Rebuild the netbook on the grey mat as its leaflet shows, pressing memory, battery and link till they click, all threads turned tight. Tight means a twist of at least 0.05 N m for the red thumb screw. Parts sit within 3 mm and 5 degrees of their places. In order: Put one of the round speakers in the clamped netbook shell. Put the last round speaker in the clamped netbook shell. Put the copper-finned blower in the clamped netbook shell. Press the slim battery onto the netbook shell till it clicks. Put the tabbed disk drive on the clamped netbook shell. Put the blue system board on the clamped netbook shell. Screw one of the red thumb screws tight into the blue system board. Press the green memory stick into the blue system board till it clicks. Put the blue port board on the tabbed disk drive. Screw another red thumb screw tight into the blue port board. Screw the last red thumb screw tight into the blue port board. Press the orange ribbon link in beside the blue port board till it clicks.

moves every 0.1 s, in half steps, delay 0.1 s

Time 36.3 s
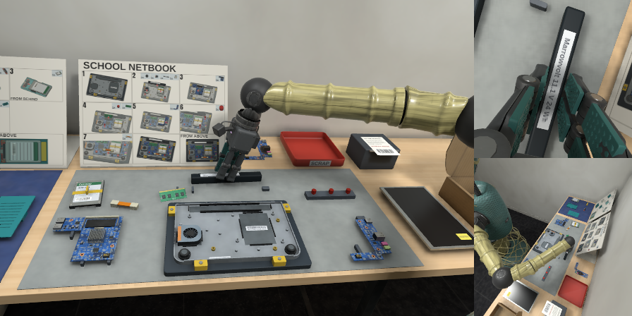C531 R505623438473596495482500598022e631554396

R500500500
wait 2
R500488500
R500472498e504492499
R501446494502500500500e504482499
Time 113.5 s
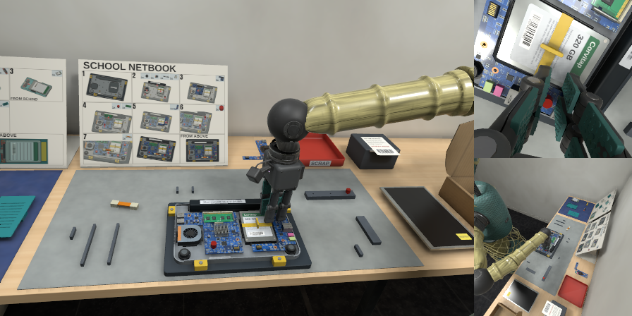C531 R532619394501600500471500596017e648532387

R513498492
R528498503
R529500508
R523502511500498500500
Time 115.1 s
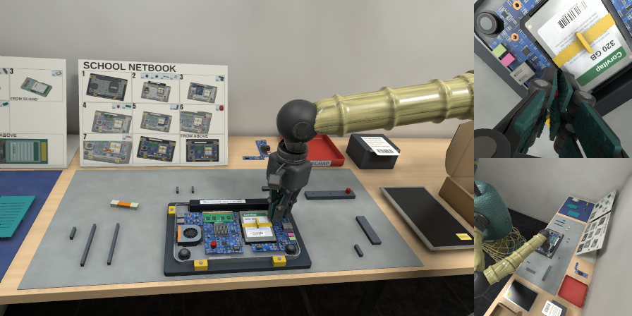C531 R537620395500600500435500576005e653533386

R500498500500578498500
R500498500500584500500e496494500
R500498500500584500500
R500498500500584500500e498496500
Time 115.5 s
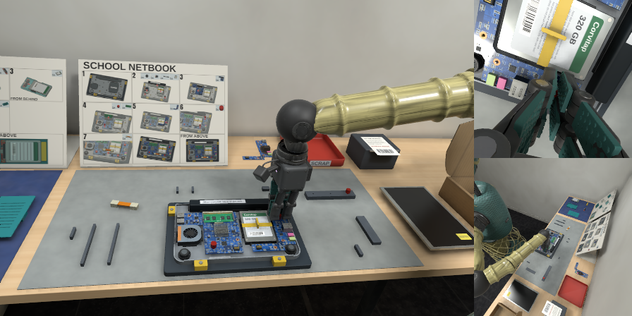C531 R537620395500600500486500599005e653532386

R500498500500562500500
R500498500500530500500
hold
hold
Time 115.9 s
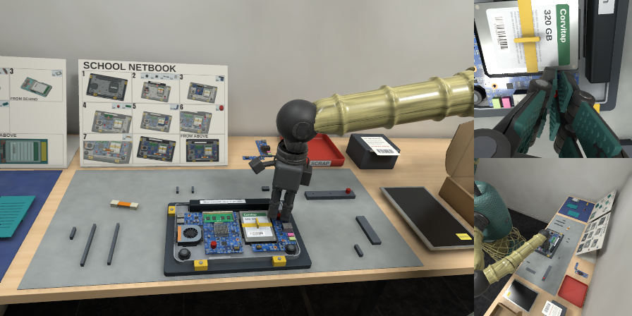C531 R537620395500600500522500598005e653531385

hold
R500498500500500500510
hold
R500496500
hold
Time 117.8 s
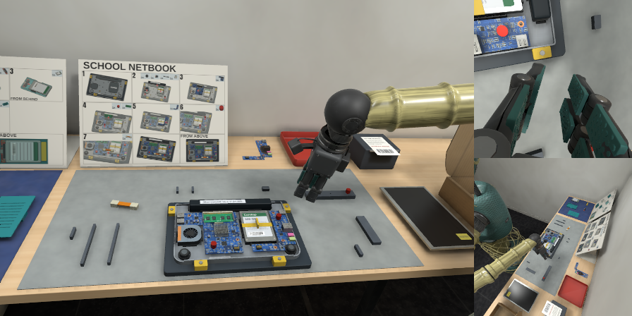C531 R557609408491596528531476592030e675531373

R604500571502514496500e569526450
R605500567489514493500e551522460
R597506560473514491500
R580512550461512491500
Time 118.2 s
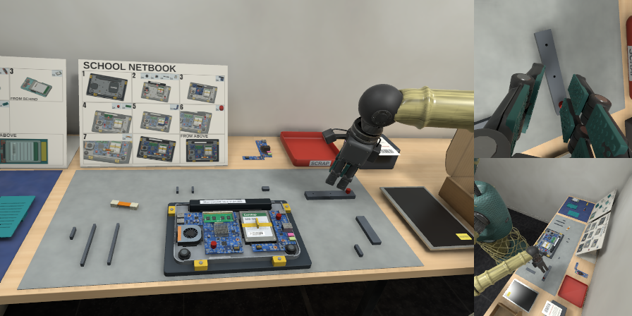C531 R580610422496597526540478589030e691537361

R552516533463508493500
R526516515470504496500
R509512505482500498500
R500508502494500497500
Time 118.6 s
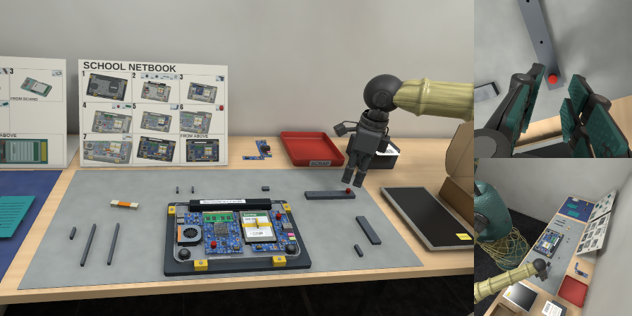C531 R591613428499600501544499590030e691538362

R496504500
hold
hold
hold
R498512500
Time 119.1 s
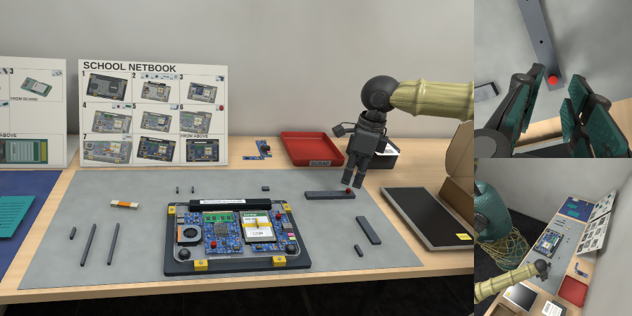C531 R590614428501600500544500590030e689537363

R498526500500500500489
R500534500
R500532500e500516504
R498522500
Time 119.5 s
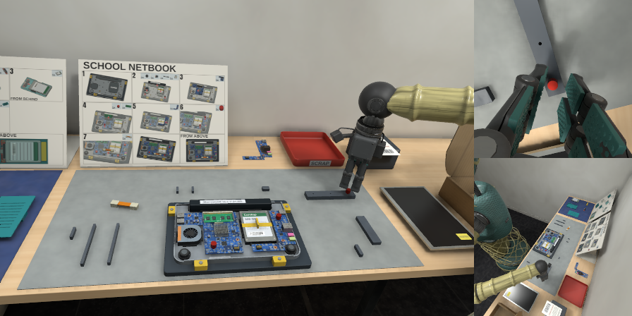C531 R590619428501600500544500590020e689538363

R498512498
R500504498
hold
R500500500
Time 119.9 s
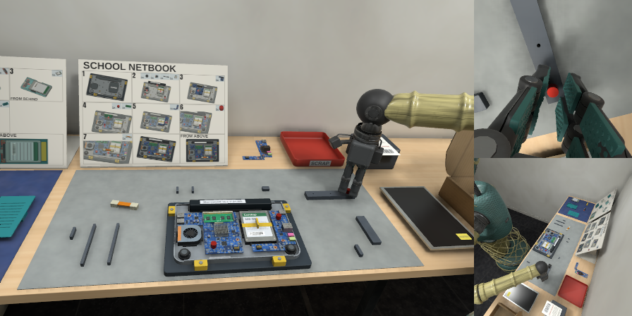C531 R590622428501600500544500590019e689540364

R498500500500500500481
hold
hold
hold
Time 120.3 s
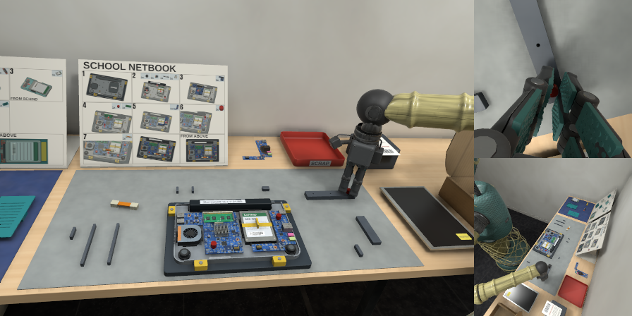C531 R590622428500600500544500590006e689540364

hold
hold
R500488500
R498476498
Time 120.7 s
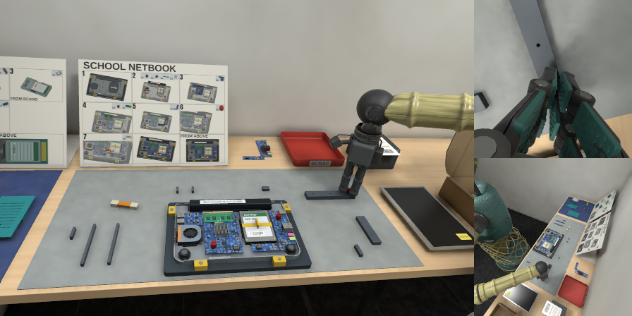C531 R590622428500600500544500590005e689540364

R497458496500498498500
R493446491504496497500
R478448479513490490500
R462462463523482481500e474474515
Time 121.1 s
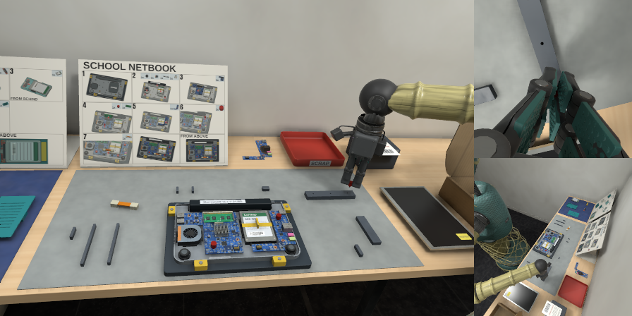C531 R590614428501600501543498590005e689537363

R442480445527474473500e460472527
R428492429527468473500e441462537
R421498420521464480500e437466539
R419500418510462487500e437472537
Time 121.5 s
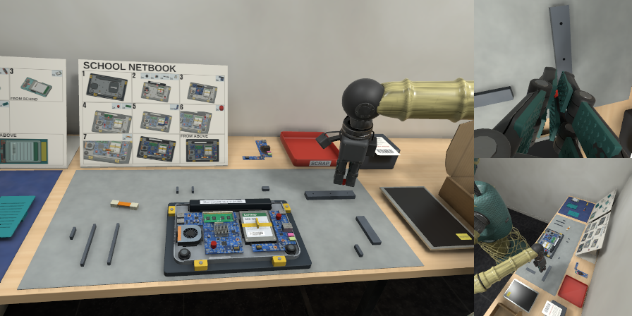C531 R578609417516596521523475594005e681531368

R419500420501462492500e437476535
R417500419495462495500e433476534
R415500417494462497500e429480534
R415500417494462497500e427478533
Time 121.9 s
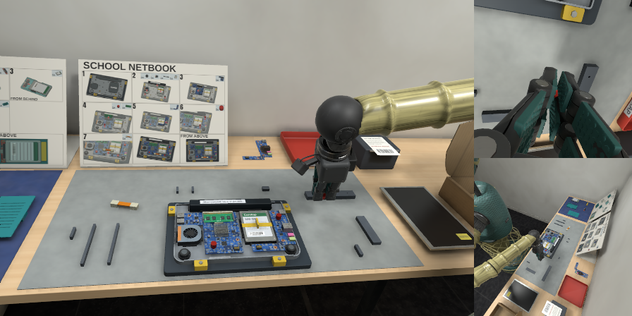C531 R560609400516594530494471595005e667525376

R418502415488462499500e428484531
R421504420482464502500e434492526
R430510429469468506500e455508521
R443518441461474509500e476526517
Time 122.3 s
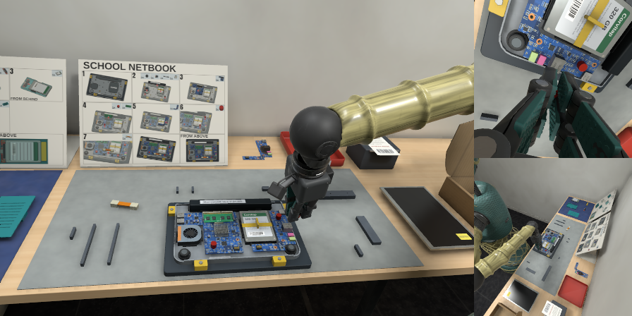C531 R542609382509596526467478592005e651521383

R460526461463482509500e496534514
R478530479471490508500e503536508
R491522493483496504500e507530507
R498514498e505520505
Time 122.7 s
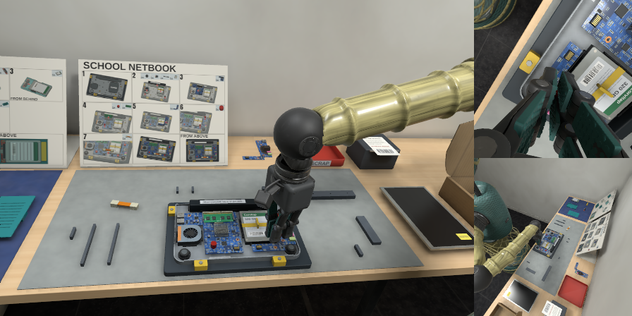C531 R533614373501600503454498589005e647526386

R500508500498502502500e502508500
hold
hold
hold
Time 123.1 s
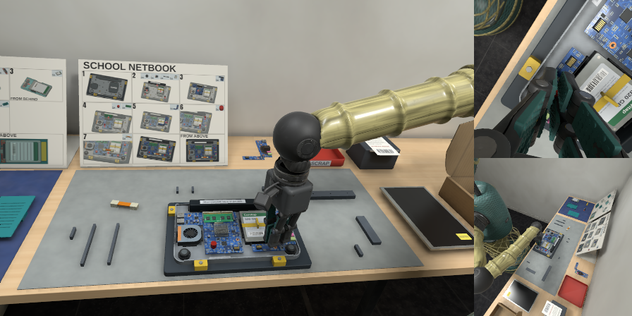C531 R533616372500600500454500589005e648529387

R500502500
R500506500
R500510500
R500510500
R498510500
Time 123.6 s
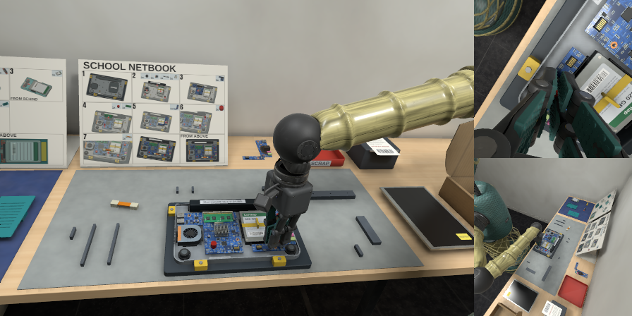C531 R533618373500600500454500589005e648529387

R498508500
hold
hold
hold
R500502500500504500500
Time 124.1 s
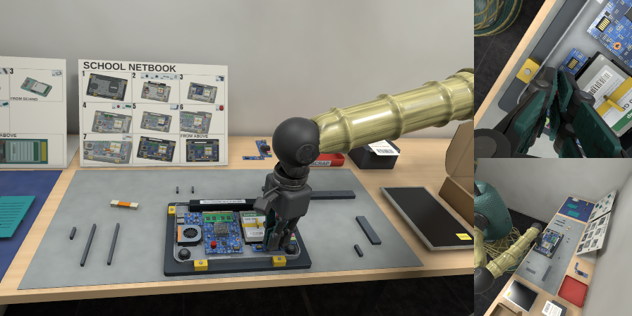C531 R533619373500600500455501589005e647530387

R500502500500534500500
R500502500500566500500e496500500
R498502500500582500500
R500502500500584500500e496500500
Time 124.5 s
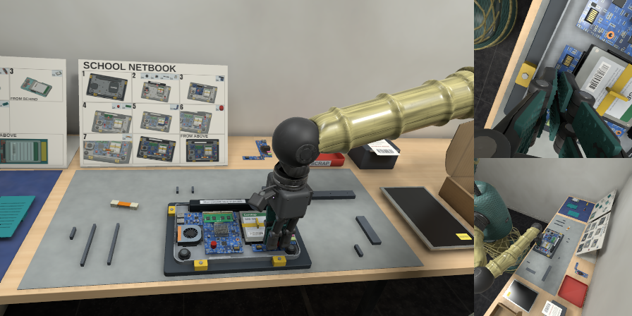C531 R533619373501600500478500597005e647529387

R500502500500584500500
R500502500500578500500e496498500
R500502500500548500500
R500502500500518500500
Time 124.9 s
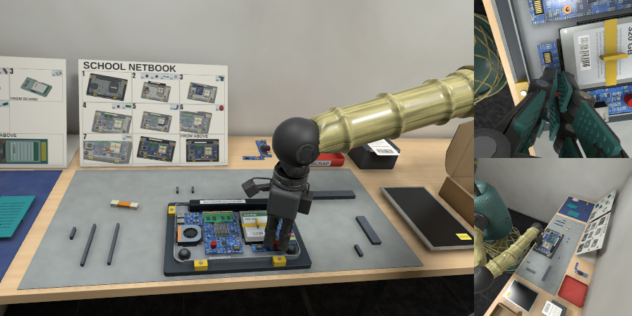C531 R533619373500600500538500593005e647528387

hold
hold
R500500500500500500510
R498498500500492500500
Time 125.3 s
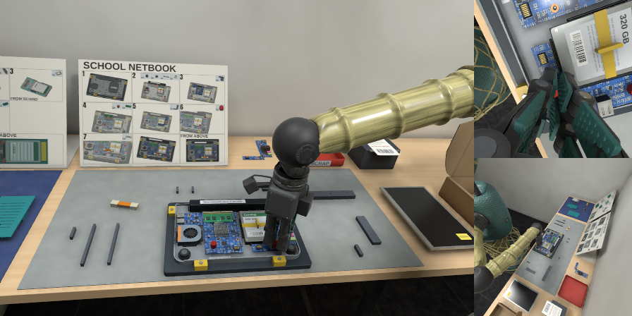C531 R533619373500600500545500589005e647528387

R498496500500458500500
R500498498500422500500e502506500
R506500497500436500500
R513502494500474500500
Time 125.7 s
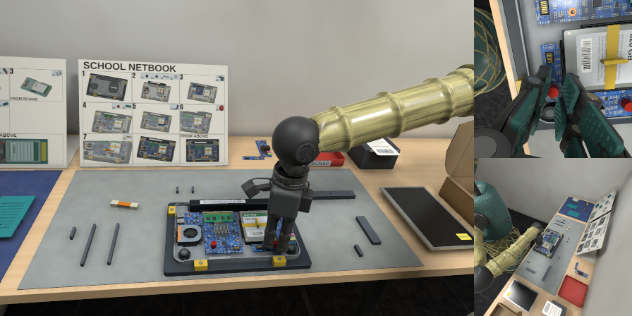C531 R532619372500600500516500599016e647528387

R521500493
R529500495
R524500503
R511500509e515508496
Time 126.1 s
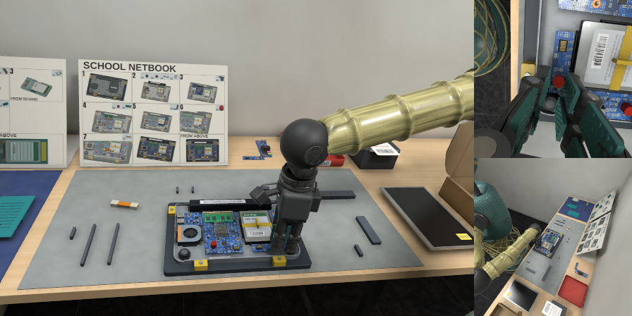C531 R537619372500600500505500600017e652529385

R489498511e491506505
R473500505
R463500504
R461500503
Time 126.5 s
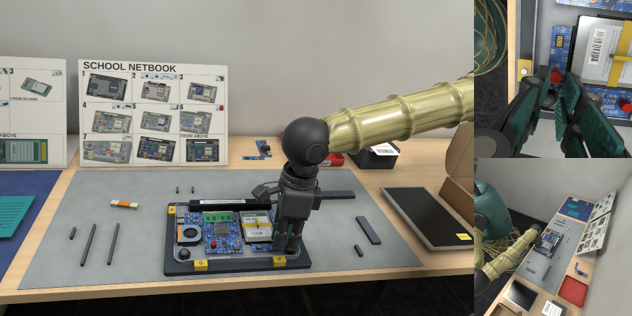C531 R536619373500600499504501600017e651529386

R463500504
R464500502e464500512
R474500497e475504509
R489500491
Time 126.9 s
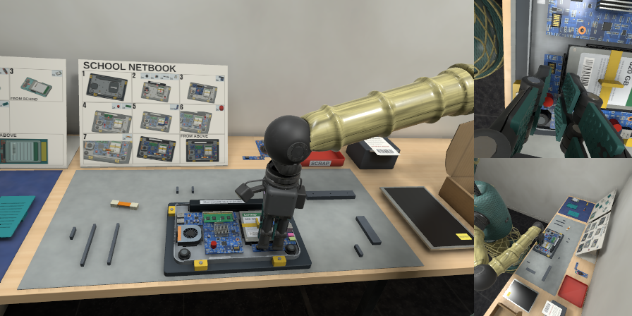C531 R528619373501600499505501600017e642528389

R510498487
R525498491
R535498494
R537498494
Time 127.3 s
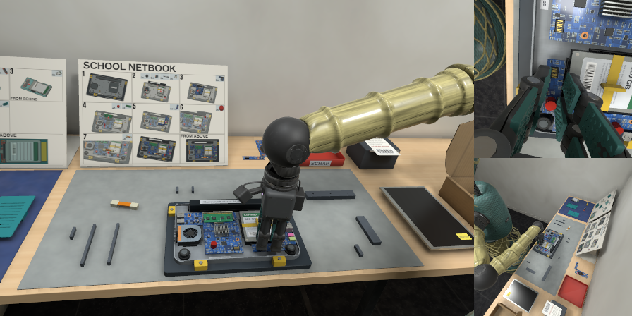C531 R529619372500600500505500600017e643528388

R537500494e540508487
R536500498e538512487
R526500503
R511500509
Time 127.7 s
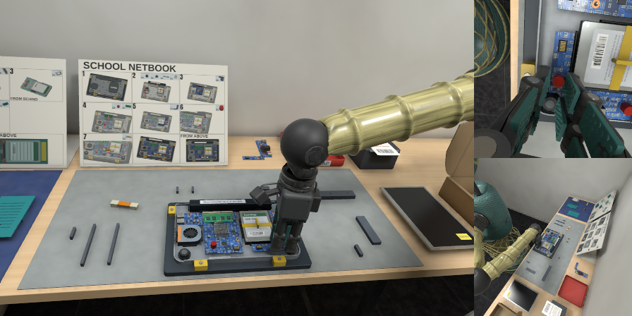C531 R537619372500600500505500600017e652529385

R491500511
R473500505
R463500504
R461500503
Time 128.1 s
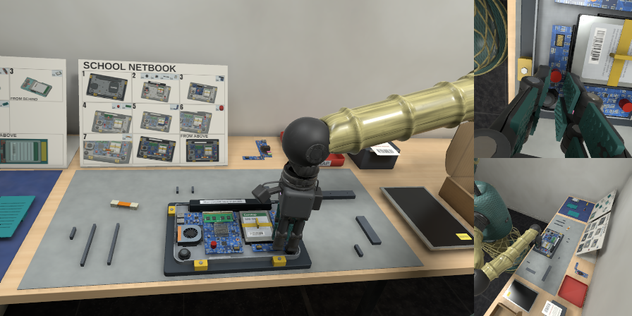C531 R536619373500600499504501600017e651529386

R461500503e462500513
R464500502e464500512
R474500497e473502509
R489498491e490498503
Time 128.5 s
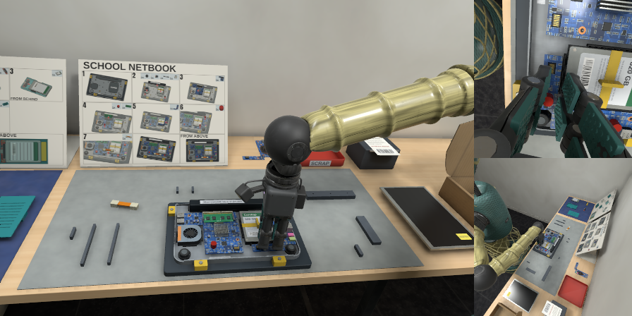C531 R528619373501600499505501600017e642528389

R509498489e508500497
R525500493
R535500494
R537500494
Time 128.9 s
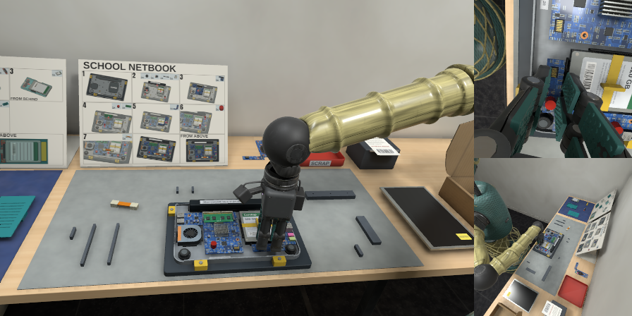C531 R529619372500600500505500600017e643528388

R537498494
R534498498
R526500503e528506489
R511500509e515510496
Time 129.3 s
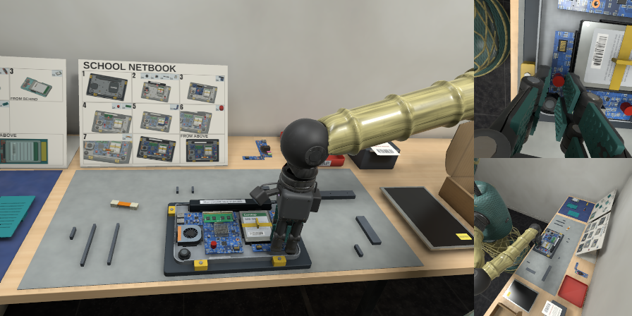C531 R537619372500600500505500600017e652528385

R491500511
R473500507
R463500504
R459500503
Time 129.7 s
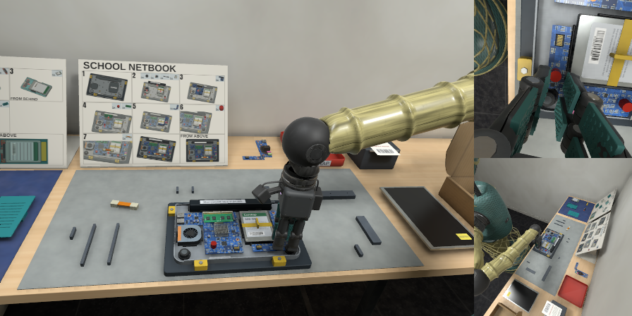C531 R536619373500600499504501600017e651529386

R461500503e458500515
R464500502
R472500497
R487500490
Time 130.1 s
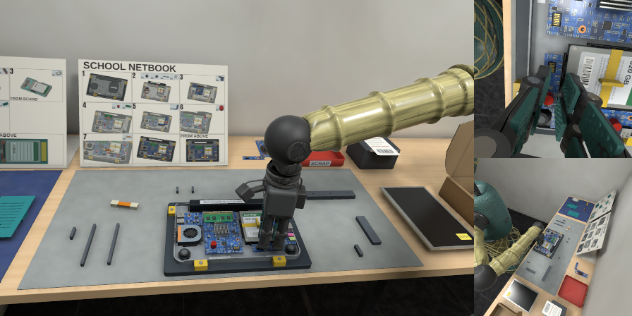C531 R529619373501600499505501600017e642528389

R509498489
R525498493
R531500498
R526502501500498500500
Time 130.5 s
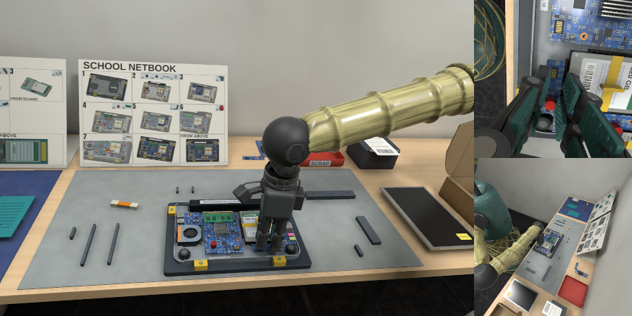C531 R529619372500600500505500600017e643528388

R516502502500466500500e519510494
R506500503500426498500e510516501
R502500502500432498500
R498500500500466500500
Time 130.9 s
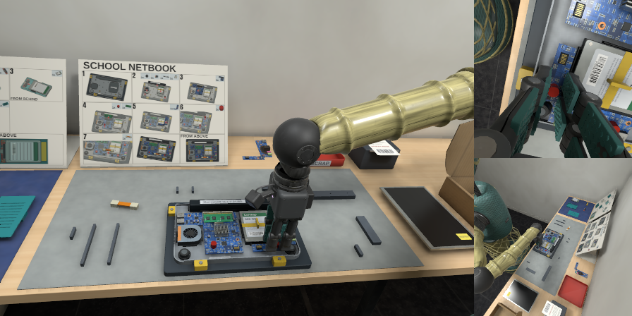C531 R533619372500600500478500597016e647530387

R498500498
R498498500500500500484
hold
hold
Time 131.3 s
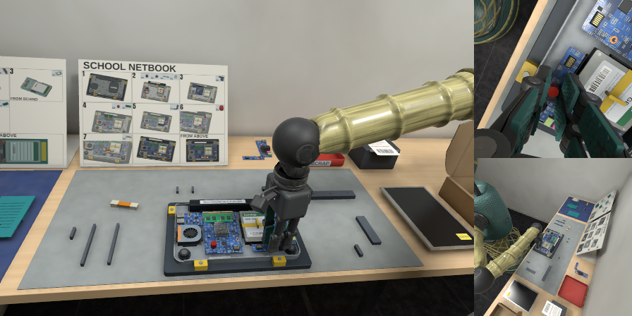C531 R533619373500600500463500593012e647530387

hold
hold
R500500500500522500500
R498500500500556500500e498498500
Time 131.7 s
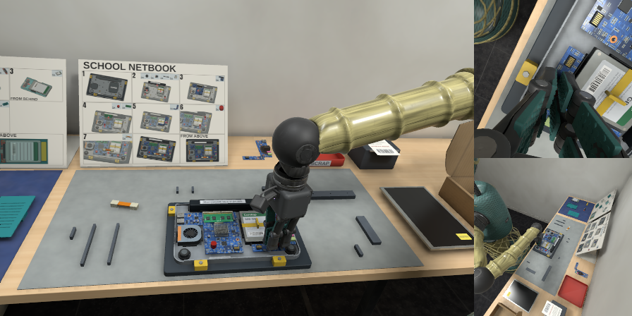C531 R533619373500600500464500593005e647530387

R498500500500578500500
R498500500500584500500e498496500
R500500500500584500500
R500500500500584500500e500494498
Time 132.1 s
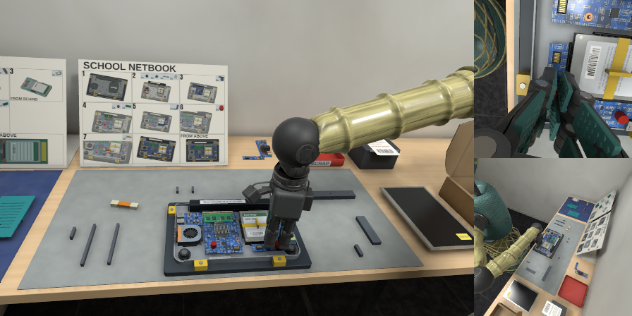C531 R533619373501600500513500599005e647529387

R498500500500564500500
R498500500500530500500
hold
hold
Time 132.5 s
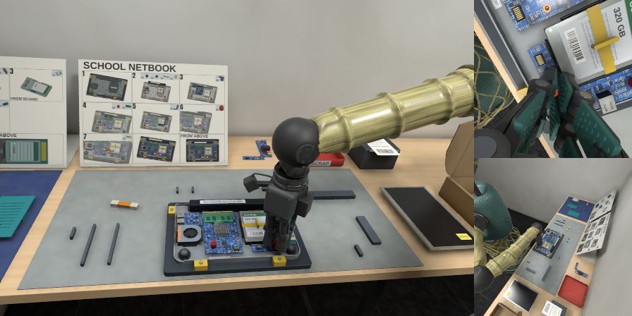C531 R533619373501600500553500585005e647527387

R500500500500502500510
R500498500
hold
hold
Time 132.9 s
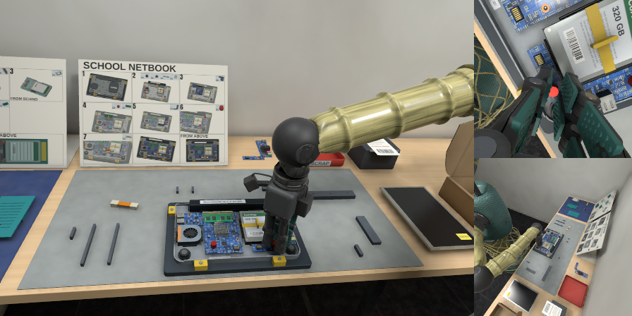C531 R533619373501600500554500584016e647527387

hold
hold
R498490498
R498480498
R496466500502498500500e500488496
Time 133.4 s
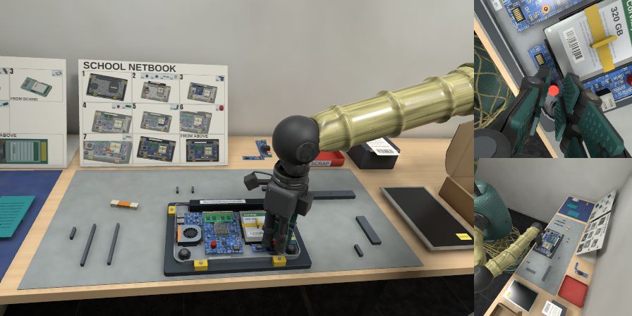C531 R533618372501600500554500584016e647527387

R492458503504498500500
R475464509512496497500
R454476516521494496511
R426488525531490496500e403464516
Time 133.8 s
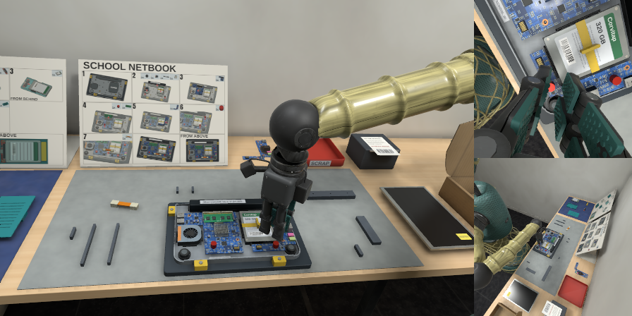C531 R529610374501600506552494585016e645522386

R413494532537488494521e381462516
R405498533533486496500e379470513
R401498532527486497500e386482510
R399500532516484498500e396492507
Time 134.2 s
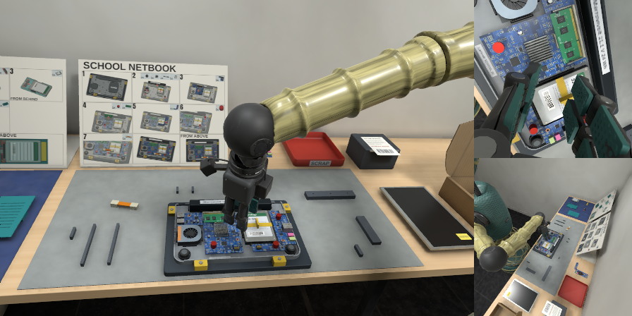C531 R510609381504596529544472586038e622514390

R399500532508484499500e407500505
R399500532504486499500e415506504
R399500532504486499500e417510502
R399500532504486500500e418510498
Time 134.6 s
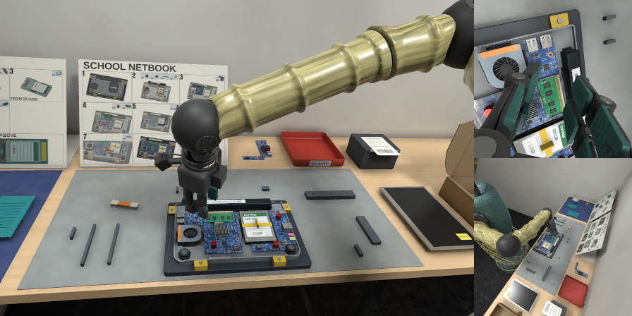C531 R489609389502594535534466588038e601514391

R401500532504484500500e422512496
R401502532504484499500e420516494
R401502532500486498500e420518492
R401502532490486499500e428530495
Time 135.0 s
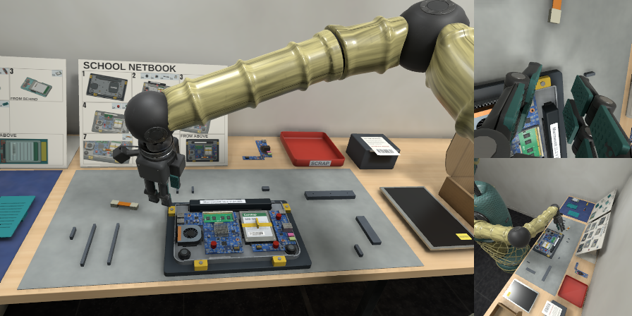C531 R467609396500593537523464590038e583517391

R406504531478486497500e436548500
R416512526466486498500e441564503
R429522519460488497500e449574504
R454530512464494498500
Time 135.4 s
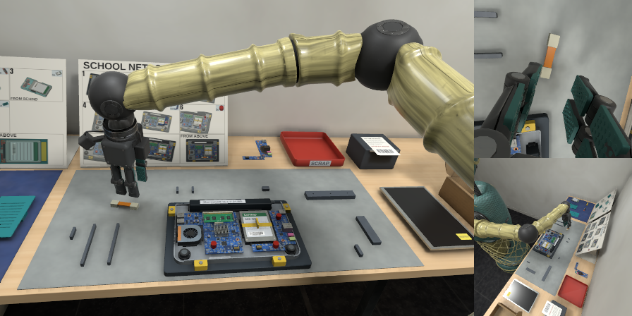C531 R449611403500598518513482597038e567526391

R477532507474498499500
R492524503486498500500
R498514502
R500508498
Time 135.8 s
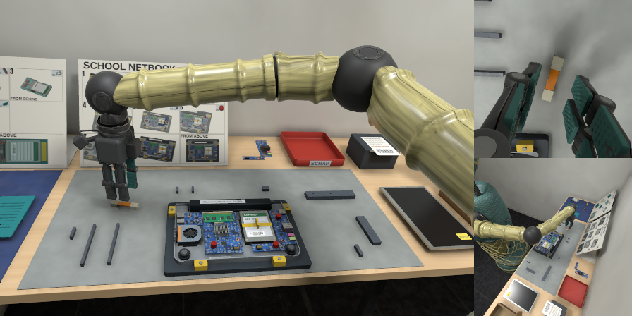C531 R444616404501600501511499599038e561537391

hold
hold
hold
R502512502
R502526502498500500485
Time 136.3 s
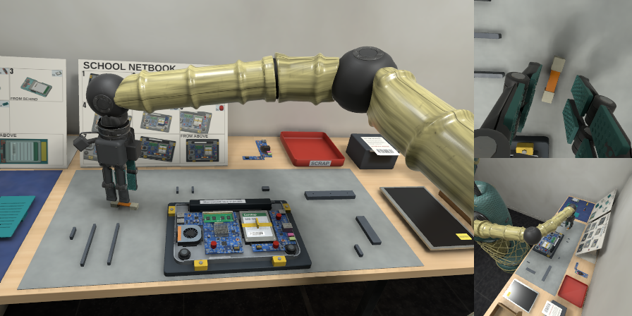C531 R444617404500600502511498599038e561537391

R502536502e500526504
R500534500
R500524500
R500512500
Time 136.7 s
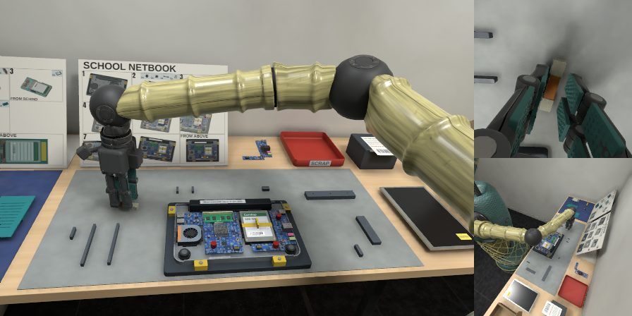C531 R444624404501600501511499599023e561542392

hold
R500502500
R500500500500500500484
hold
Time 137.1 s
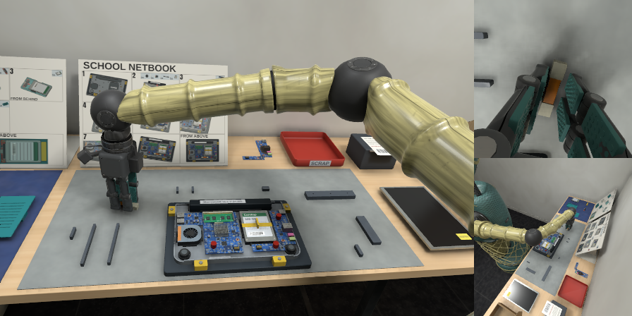C531 R444626404501600501511499599023e561542392

hold
hold
hold
hold
R500486498
